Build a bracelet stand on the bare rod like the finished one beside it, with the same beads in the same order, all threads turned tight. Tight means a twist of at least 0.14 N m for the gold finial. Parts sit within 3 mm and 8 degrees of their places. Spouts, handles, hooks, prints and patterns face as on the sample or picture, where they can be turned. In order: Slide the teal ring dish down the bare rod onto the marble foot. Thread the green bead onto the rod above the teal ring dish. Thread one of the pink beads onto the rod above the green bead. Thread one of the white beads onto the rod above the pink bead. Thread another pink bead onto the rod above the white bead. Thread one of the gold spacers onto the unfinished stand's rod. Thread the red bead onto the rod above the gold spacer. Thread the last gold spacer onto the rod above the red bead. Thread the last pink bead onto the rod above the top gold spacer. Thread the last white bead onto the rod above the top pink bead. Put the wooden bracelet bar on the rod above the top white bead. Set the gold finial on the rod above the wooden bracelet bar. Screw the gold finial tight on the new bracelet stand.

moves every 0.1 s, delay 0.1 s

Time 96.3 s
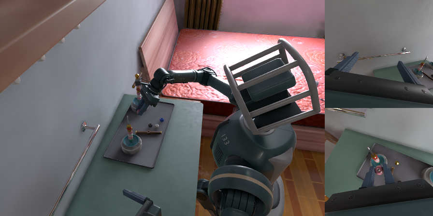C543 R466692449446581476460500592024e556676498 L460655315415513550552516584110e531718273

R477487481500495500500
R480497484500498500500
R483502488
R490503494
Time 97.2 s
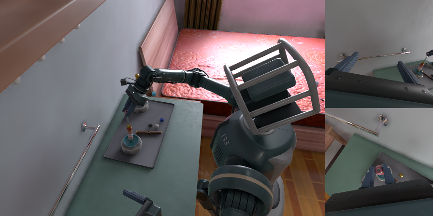C543 R454686440448581472452500588024e543673489 L460655315415513551552516584110e531718273

R501503500
R501505500
R501505500
R500505500
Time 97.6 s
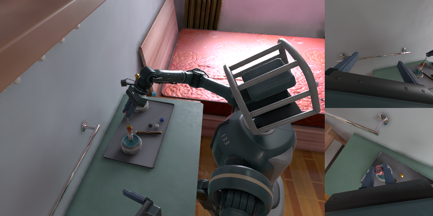C543 R454688440448581472452500588024e543673489 L460655315415513551552516584110e531718273

R500505500
R500505500
R500505500
R500505500
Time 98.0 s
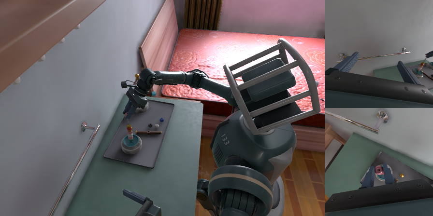C543 R454690440448581472452500588024e543674490 L460655315415513551552516584110e531718273

R500505500
hold
R500501500
hold
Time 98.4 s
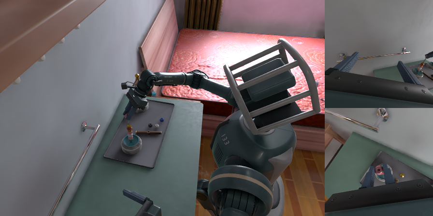C543 R454691440448581472452500588024e544675490 L460655315415513551552516584110e531718273

hold
R501508500
R501517500
R500525500500500499500
R500526500
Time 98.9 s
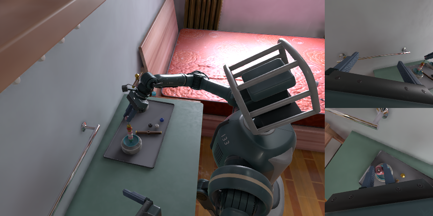C543 R454696440448581472452500588024e545677490 L460655315415513551552516584110e531718273

R500522500
R501514500500500500516
R500506500
hold
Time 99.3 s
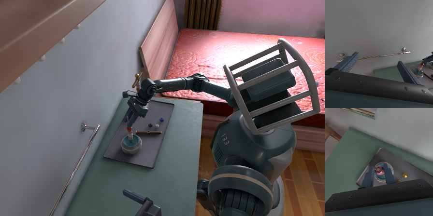C543 R454704440449581471452500588031e546681490 L460655315415513551552516584110e531718273

hold
hold
hold
R508493504
R515488509500500500497
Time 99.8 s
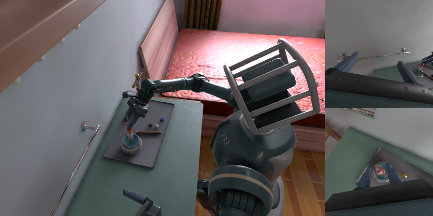C543 R454704440449581472452500588040e546681490 L460655315415513551552516584110e531718273

R523491517500502502500
R526502522499504503500
R527518527498506504500
R526531530498507505500
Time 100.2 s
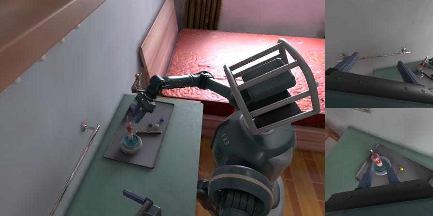C543 R464702447445579473455500589037e555681496 L460655315415513551552516584110e531718273

R526538531498508506500
R526539530497508506500
R526538530497508506500
R525538530497508506500
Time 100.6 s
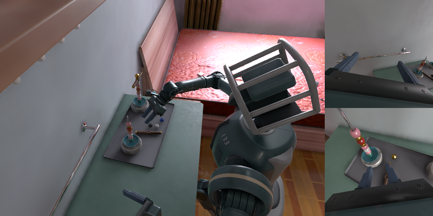C543 R475718460436573477466500594037e576686503 L460655315415513551552516584110e531718273

R525538531498508506500
R524536529498508506500
R519529524498506505500
R514521517498504504500
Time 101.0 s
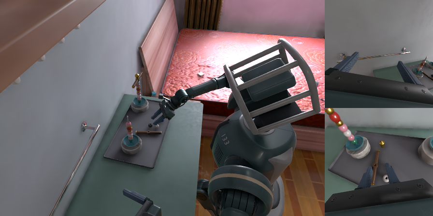C543 R486733472427566483477500597037e595686505 L460655315415513551552516584110e531718273

R507511509
R502504503500501500500
hold
hold
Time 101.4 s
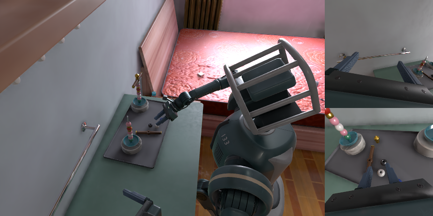C543 R489737476425565484479500598037e600685505 L460655315415513551552516584110e531718273

R500507500
R500514500
R500518501
R499516500
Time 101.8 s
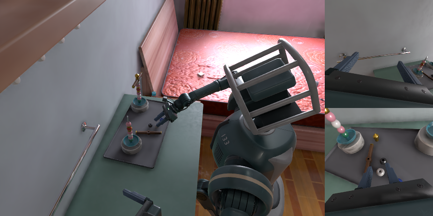C543 R489741476425565484479500598037e600686505 L460655315415513551552516584110e531718273

R500514500500501500500e497504499
R500512500
R500507500
R500503500
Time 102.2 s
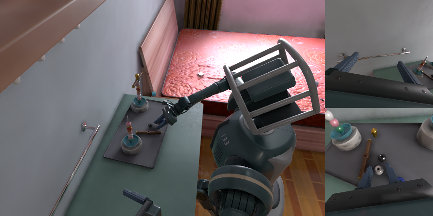C543 R488747476425565485480500598037e599689504 L460655315415513551552516584110e531718273

hold
R500500500500500500463
hold
hold
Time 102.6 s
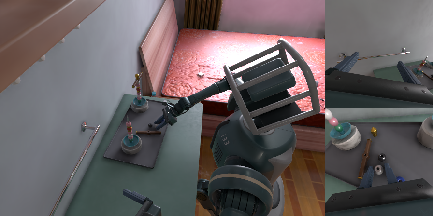C543 R488747476425565485480500598028e599689504 L460655315415513551552516584110e531718273

hold
hold
hold
R500491500
R499480499
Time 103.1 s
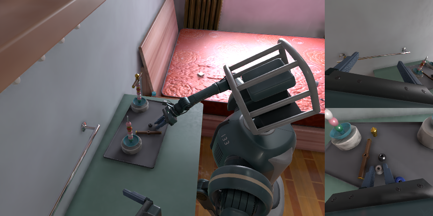C543 R488747476425565485480500598024e599689504 L460655315415513551552516584110e531718273

R496468495500498500500
R491462490500496500500
R485458483500495500500
R481457477500494500500
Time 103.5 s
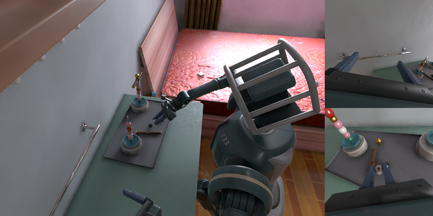C543 R486733473426565482477500597024e598685505 L460655315415513551552516584110e531718273

R479456475500493500500
R478456475500493501500
R478456475500493501500
R478456475500493500500e465494497
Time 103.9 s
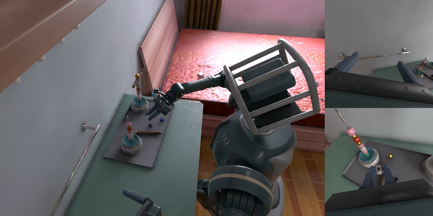C543 R477715463428564475467500595024e588686505 L460655315415513551552516584110e531718273

R478456476500493500500
R478456476500493500500
R478456475500493500500
R479458475500493500500
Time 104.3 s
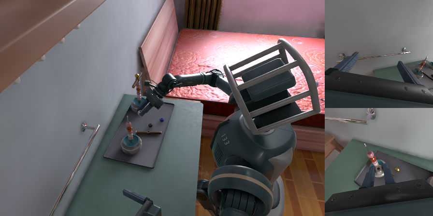C543 R467696453431564468458500591024e572683503 L460655315415513551552516584110e531718273

R478469476500495501500
R478482479500497501500
R480494482
R483500486
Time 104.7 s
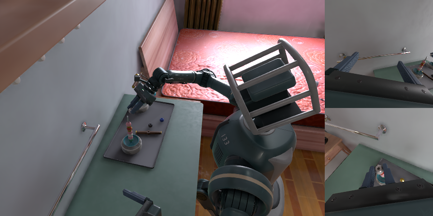C543 R458685443433564463452500588024e557679498 L460655315415513551552516584110e531718273

R490503492
hold
R500500500
hold
R500500500
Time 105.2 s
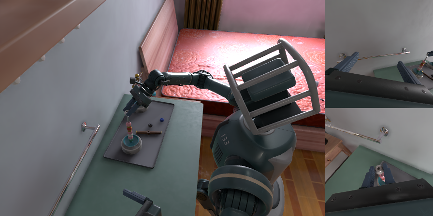C543 R455685440433564463452500588024e552679495 L460655315415513551552516584110e531718273

R500502500
R501503500
R501505500
R500505500
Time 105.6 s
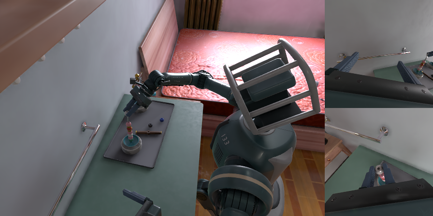C543 R455686440433564463452500588024e552679495 L460655315415513551552516584110e531718273

R500506500
R500506500
R500505500
R500505500
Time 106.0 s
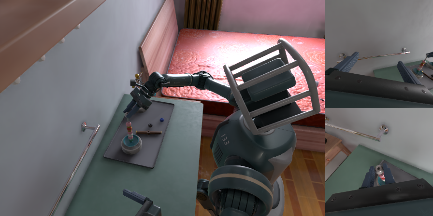C543 R455689440433564463452500588024e553681495 L460655315415513551552516584110e531718273

R501505500
R501505500
hold
R500502500500499499500
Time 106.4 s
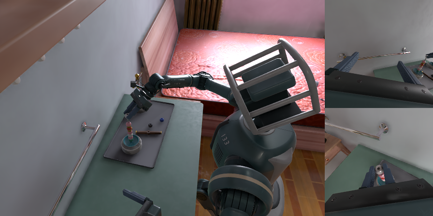C543 R455690440432564464452500588024e553681495 L460655315415513551552516584110e531718273

hold
hold
R501505500
R501511500
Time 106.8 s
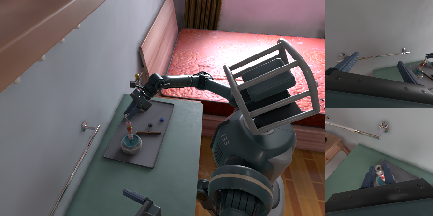C543 R455691440433564463451500587024e553682495 L460655315415513551552516584110e531718273

R501515500
R500514500499500500500
R500511500
R501509500500500500516
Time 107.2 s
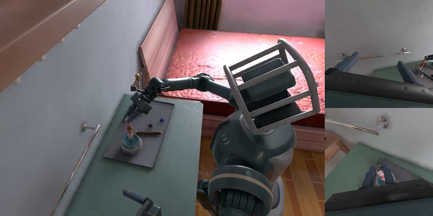C543 R455697440433564463452501587024e554684495 L460655315415513551552516584110e531718273

hold
R500502500
hold
hold
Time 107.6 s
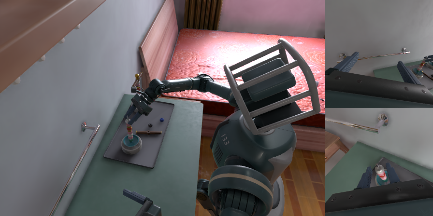C543 R455698440433564463452500587040e555685495 L460655315415513551552516584110e531718273

hold
R506494503
R512490507500501500500
R519491513500503499497
R522499517501505497500
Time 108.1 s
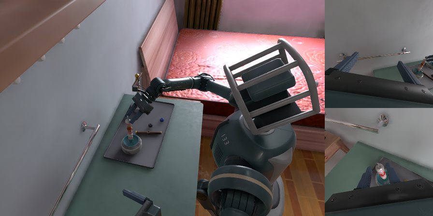C543 R457696441433564463452500588040e557684496 L460655315415513551552516584110e531718273

R520518520502509495500
R517536520502513494500
R515547520501515493500
R515547520501515493500
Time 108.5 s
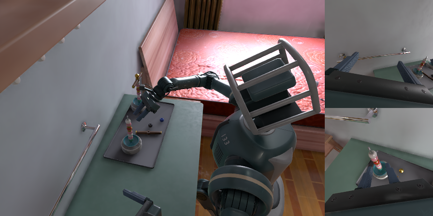C543 R465703449433569473463501593037e565685500 L460655315415513551552516584110e531718273

R515546520502515493500
R515545520502515493500
R515545521502515493500
R514543520502514493500
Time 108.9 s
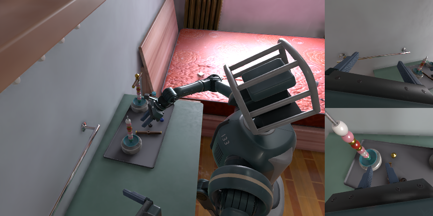C543 R472722457436576488484502599037e572690501 L460655315415513551552516584110e531718273

R511534515502511495500e506506499
R508523510501508496500
R504512505
hold
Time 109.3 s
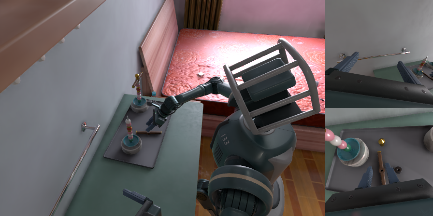C543 R477737464441581500501500600037e575693500 L460655315415513551552516584110e531718273

R500500500500500500500
hold
R500501500
R499507500
R498513500
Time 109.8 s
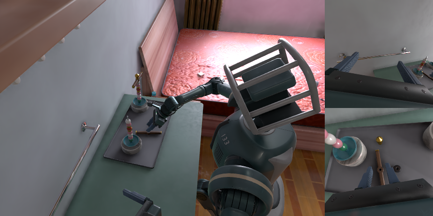C543 R477738464441581501502500600037e575693500 L460655315415513551552516584110e531718273

R499516500
R499516500
R500514500
R500512500
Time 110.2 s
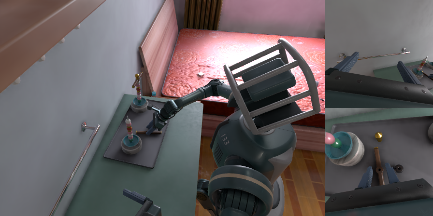C543 R477744464441581501502500600037e575696499 L460655315415513551552516584110e531718273

R500507501
hold
R500500500
R500500500500500500463
hold
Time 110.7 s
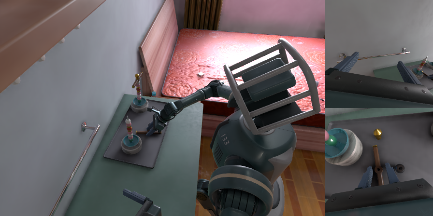C543 R477747465441581501502500600037e576697498 L460655315415513551552516584110e531718273

hold
hold
hold
hold
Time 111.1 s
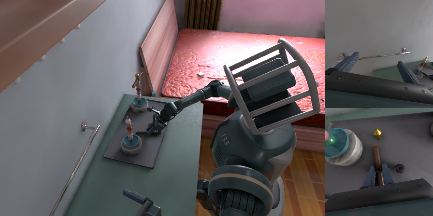C543 R477747465441581501502500600021e576697498 L460655315415513551552516584110e531718273

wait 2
R500490500
R501479499500499500500
R504467494500495500500
R508462489500491500500
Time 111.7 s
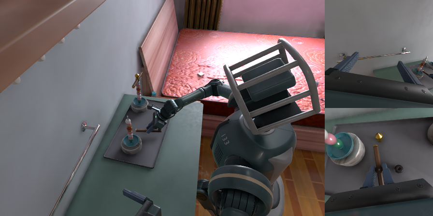C543 R477741464441581500501500600021e576696499 L460655315415513551552516584110e531718273

R512459482500486500500
R515459478500482500500
R514459476500481500500
R511459477500481500500
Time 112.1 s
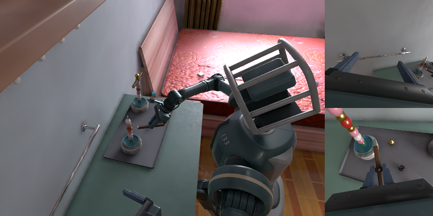C543 R482724456443581488480500598021e577689502 L460655315415513551552516584110e531718273

R503459478500480500500
R494459480500480500500
R484459482500480500500
R476459484500481500500
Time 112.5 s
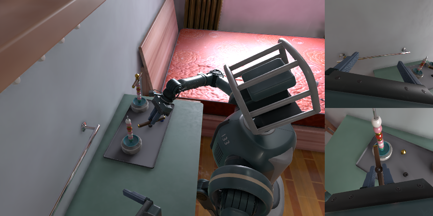C543 R482707447448581472453500588021e572683503 L460655315415513551552516584110e531718273

R472459485500481500500
R472461485500481500500
R472464484500482501500
R474470483500485501500
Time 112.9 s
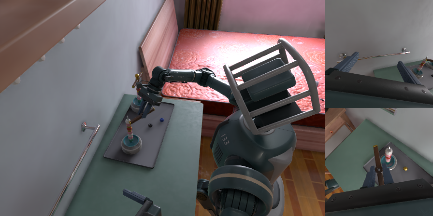C543 R470690441458581459431501572021e556677498 L460655315415513550552516584110e531718273

R479484482500491501500
R485496484500496500500
R492502490
hold
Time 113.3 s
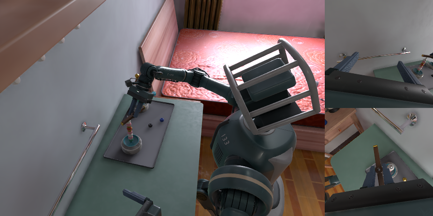C543 R462684434463581454423500563021e544673490 L460655315415513551552516584110e531718273

R499501500500500501500
hold
hold
R493501506
